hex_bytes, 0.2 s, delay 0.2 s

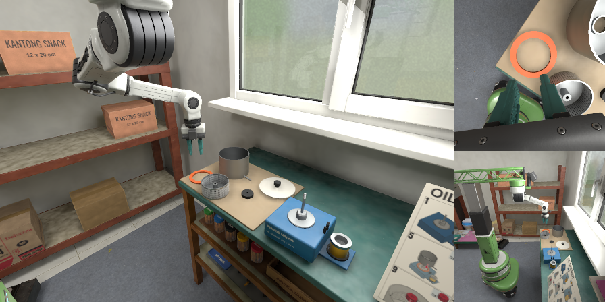R -146 410 858, 1 100 4, 100 -1 4, 33. Base. Camera 562, -1 43 90, 100 2 0

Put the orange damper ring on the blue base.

8177D28A38057FC7F2A72800800800
